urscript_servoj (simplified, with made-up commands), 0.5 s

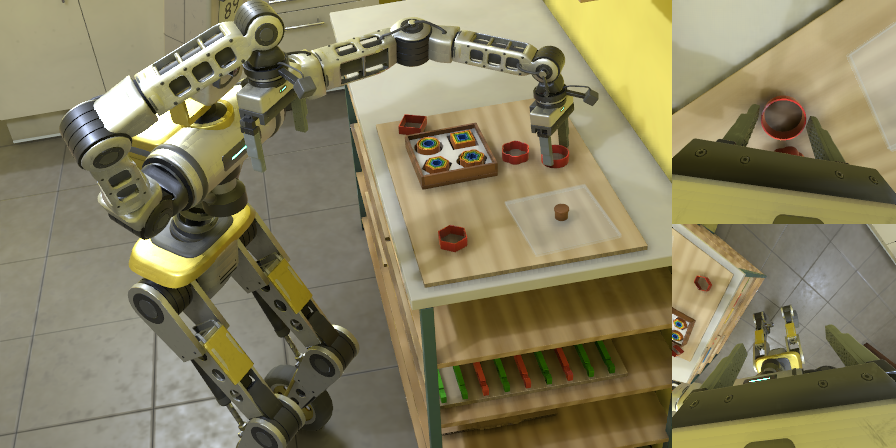R joints 161 28 -115 87 -31 107 -126, 315 -131 417, 0 0 -100, 0 -100 0, 110. L joints 94 58 -105 50 -80 76 -13, 531 524 39, 13 -1 -99, -7 -100 0, 67. Torso joints 336. Base. Camera 1130 -1105 1247, -47 63 -62, 85 52 -11
right: servoj([2.8019, 0.4830, -2.0145, 1.5163, -0.5360, 1.8717, -2.1949])
right: rq_move(0)
left: servoj([1.6444, 1.0072, -1.8247, 0.8728, -1.3885, 1.3274, -0.2271])
left: rq_move(101)
set_torso([0.336])
set_base([0.000, 0.000, 0.0000])

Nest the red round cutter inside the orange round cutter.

left: servoj([1.6974, 1.0162, -1.8172, 0.8874, -1.4048, 1.3835, -0.2180])
left: rq_move(122)
